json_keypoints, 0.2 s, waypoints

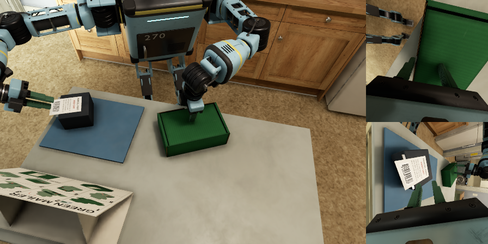R 400 -490 1034, -1 81 -58, -1 58 81, 26. L 513 -1 983, -16 0 -99, 99 0 -16, 60. Base. Camera 1065 -202 1714, -56 18 -81, 26 97 3
{"right": {"points": [400.8, -588.2, 1103.5, 399.9, -503.9, 1015.1, 399.4, -477.1, 1052.6]}, "left": {"points": [532.6, -0.6, 1100.9, 552.1, -0.6, 976.0, 473.6, -0.6, 989.1]}, "base": [0.0, 0.0, 0.000]}

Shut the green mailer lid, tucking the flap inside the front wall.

{"right": {"points": [376.3, -645.5, 1099.2, 374.6, -553.4, 1019.0, 373.9, -530.2, 1058.8]}, "left": {"points": [533.8, -0.8, 1095.5, 550.8, -0.7, 970.2, 472.5, -0.6, 984.9]}, "base": [0.0, -0.2, 0.000]}
